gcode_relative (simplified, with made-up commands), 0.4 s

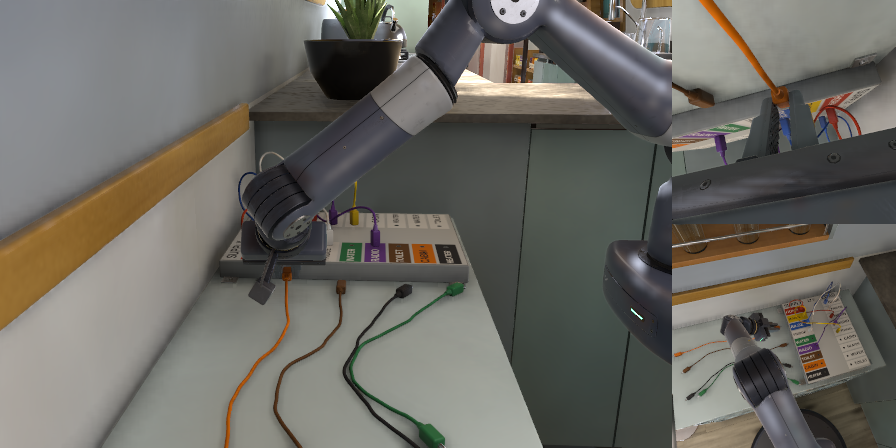R 636 -33 43, 7 -76 -64, 100 8 2, 13. Base. Camera 514 871 383, 5 -96 -29, -100 -6 0

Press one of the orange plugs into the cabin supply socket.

G91 G1 X-35.8 Y-7.4 Z33.6 A8.9 B-22.4 C-20.9 S0.0
